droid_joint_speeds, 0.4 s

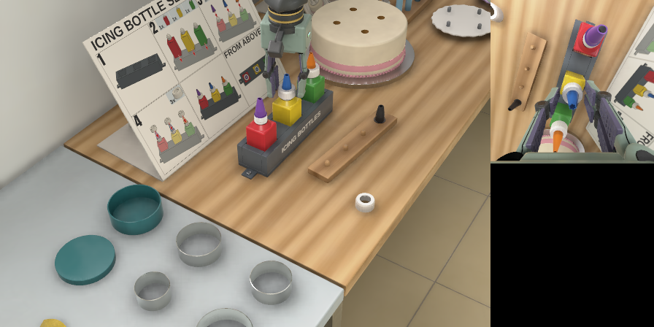R joints 25 108 -87 88 108 -93 137, 736 194 129, 0 0 -100, 96 28 0, 44. Torso joints 608. Base. Camera 176 1087 869, 45 -60 -66, -82 -56 -5

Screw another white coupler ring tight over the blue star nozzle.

[-0.01, -0.15, 0.16, 0.00, -0.15, -0.14, -2.18, 0.64, -0.001, 0.000, 0.000, 0.000]
